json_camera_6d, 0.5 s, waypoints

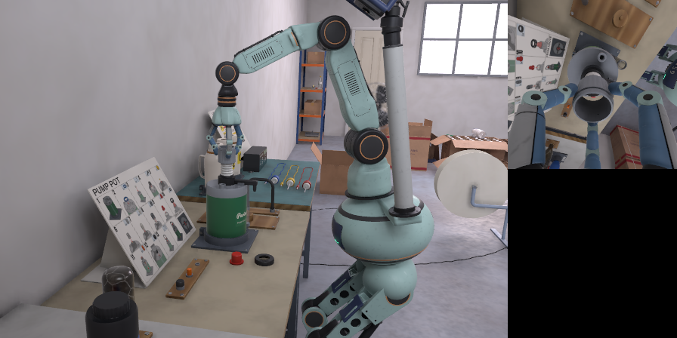R -89 -56 1386, -2 97 24, 95 9 -30, 52, tips 0 -33 146, 31 18 146, -29 17 147. Base. Camera 582, 2 -97 -24
{"arm": {"position": [-0.089, -0.056, 1.386], "rotation": [0.309, -0.225, 0.924, 0.951, 0.094, -0.295], "gripper": 0.052, "thumb": [0.000, -0.033, 0.146], "index": [0.031, 0.018, 0.146], "middle": [-0.029, 0.017, 0.147]}, "base": [0.000, 0.000, 0.000]}

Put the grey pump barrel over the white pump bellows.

{"arm": {"position": [-0.090, -0.044, 1.389], "rotation": [0.309, -0.224, 0.924, 0.951, 0.097, -0.294], "gripper": 0.038, "thumb": [0.000, -0.024, 0.144], "index": [0.019, 0.011, 0.143], "middle": [-0.017, 0.011, 0.143]}, "base": [0.000, 0.000, 0.000]}
